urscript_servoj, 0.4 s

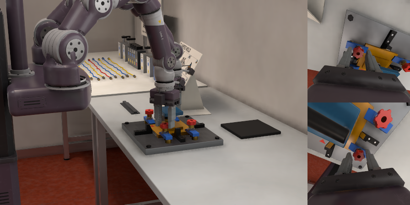R joints -22 40 24 96 0 19 163, 417 -42 83, 0 0 -100, 63 -77 0, 42. L joints -6 46 27 72 0 34 -165, 519 139 86, 0 0 -100, 14 -99 0, 42. Torso joints 819. Base. Camera -136 -1584 592, 31 92 -26, 95 -32 -1
servoj([-0.3898, 0.6963, 0.4264, 1.6813, 0.0061, 0.3317, 2.8383]) # right
rq_move(142) # right
servoj([-0.1115, 0.8059, 0.4768, 1.2564, -0.0078, 0.5971, -2.8870]) # left
rq_move(142) # left
set_torso([0.819])
set_base([0.000, 0.000, 0.0000])

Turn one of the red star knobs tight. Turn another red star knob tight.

servoj([-0.3913, 0.6970, 0.4266, 1.6803, 0.0072, 0.3316, 2.8851]) # right
servoj([-0.1095, 0.8075, 0.4755, 1.2549, 0.0020, 0.6000, -2.8922]) # left
set_base([0.000, 0.000, 0.0002])
